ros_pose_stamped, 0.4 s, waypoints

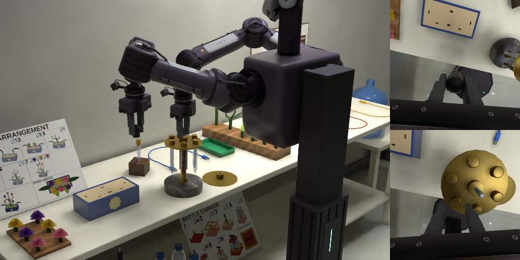R 438 121 260, 0 0 -100, 34 -94 0, 36. L 420 342 329, 0 0 -100, 19 -98 0, 31. Base. Camera -1034 1297 967, 72 -60 -35, -64 -77 0
right_pose: {position: {x: 0.4381, y: 0.1211, z: 0.2599}, orientation: {x: 0.985, y: 0.173, z: 0.000, w: 0.001}}
right_gripper: {position: 0.0363}
left_pose: {position: {x: 0.4203, y: 0.3424, z: 0.3286}, orientation: {x: 0.995, y: 0.095, z: -0.001, w: 0.000}}
left_gripper: {position: 0.0305}
base: {forward: 0.0000, left: 0.0000, turn_left: 0.000}

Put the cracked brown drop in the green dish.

right_pose: {position: {x: 0.4380, y: 0.1204, z: 0.2192}, orientation: {x: 0.985, y: 0.173, z: 0.001, w: 0.000}}
right_gripper: {position: 0.0357}
left_pose: {position: {x: 0.4204, y: 0.3425, z: 0.3286}, orientation: {x: 0.995, y: 0.095, z: -0.002, w: 0.000}}
left_gripper: {position: 0.0207}
